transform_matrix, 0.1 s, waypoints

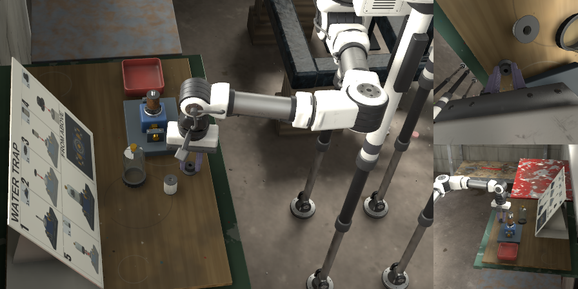R 634 336 32, 0 0 -100, 99 -13 0, 24. Base. Camera 768 1371 1338, -12 -64 -76, -99 9 7
matrix: 0.130 0.991 0.002 0.634 0.991 -0.130 -0.001 0.336 -0.001 0.002 -1.000 0.032; gripper: 0.024
base: 0.000 0.000 0.000

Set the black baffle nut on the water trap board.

matrix: 0.121 0.993 0.002 0.634 0.993 -0.121 -0.002 0.336 -0.001 0.003 -1.000 0.032; gripper: 0.041
